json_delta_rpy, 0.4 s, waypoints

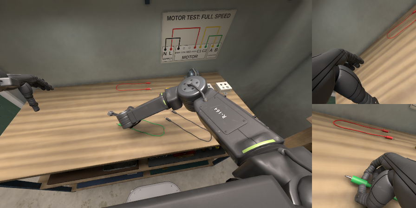R 533 101 6, 19 36 -91, 88 -47 0, 1, tips 14 28 90, 16 47 91, 5 37 57, -8 34 51, -18 33 46. L 458 338 286, 0 0 -100, -100 0 0, 81, tips 13 10 103, 18 -89 104, 3 -90 105, -11 -90 102, -24 -88 86. Base. Head -9 50. Camera 130 -10 575, 63 -10 -77, -15 -99 0

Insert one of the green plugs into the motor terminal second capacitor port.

{"right": {"position": {"x": -0.3, "y": -0.2, "z": 38.2}, "grip": 0.00, "thumb": {"thumb_x": 1.1, "thumb_y": 10.8, "thumb_z": -5.3}, "index": {"index_x": 1.4, "index_y": -10.6, "index_z": -6.3}, "middle": {"middle_x": 0.0, "middle_y": 0.0, "middle_z": -2.0}, "ring": {"ring_x": 0.1, "ring_y": 0.0, "ring_z": -2.9}, "little": {"little_x": 0.2, "little_y": 0.5, "little_z": -3.1}}, "left": {"position": {"x": -0.1, "y": -0.1, "z": 0.1}}, "base": {"forward": -0.3, "left": -0.1, "turn_left": 0.0}, "head": {"pan": 0.1, "tilt": 0.0}}
